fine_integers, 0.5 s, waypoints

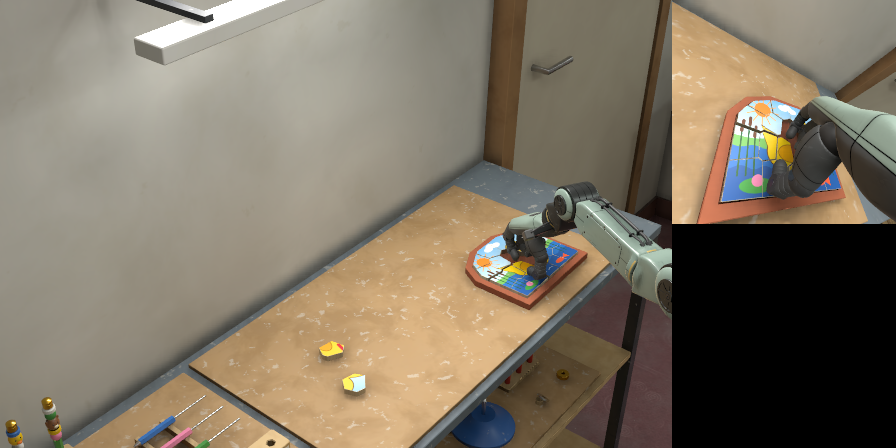R 490 -181 30, 0 0 -100, 91 -42 0, 26, tips 22 25 129, 22 88 131, 8 52 89, -14 49 79. Base. Camera -359 1302 1227, 58 -61 -54, -74 -68 -2
48971,-18144,3031,26419,16956,-31,2586,2236,2499,12878,2198,8774,13088,825,5218,8883,-1373,4862,7896,0,0,0

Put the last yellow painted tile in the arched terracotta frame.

49657,-15518,5663,26339,17067,-22,2474,2236,2599,12878,2198,8674,13088,825,5291,8834,-1373,4862,7996,0,0,0
